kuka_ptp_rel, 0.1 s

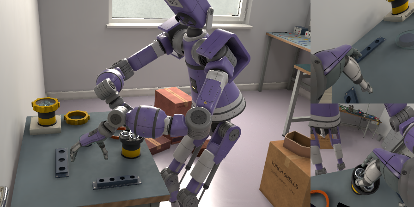R joints 82 7 -70 75 97 -94 -62, 373 72 110, -20 -17 -97, -66 75 0, 31, tips 15 15 124, 15 78 126, 6 43 74, -10 40 66. L joints 67 37 -54 87 47 -54 19, 588 142 62, 1 -6 -100, -92 38 -3, 96, tips 15 15 121, 21 -108 123, 4 -109 124, -13 -109 120. Torso joints 465. Base. Camera 880 1245 794, -42 -82 -40, -90 43 6

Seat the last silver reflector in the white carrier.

R: PTP_REL {A1 -0.10, A2 -0.05, A3 -0.06, A4 -0.12, A5 -0.10, A6 0.08, A7 -0.11}
R: GRIP(31.2)
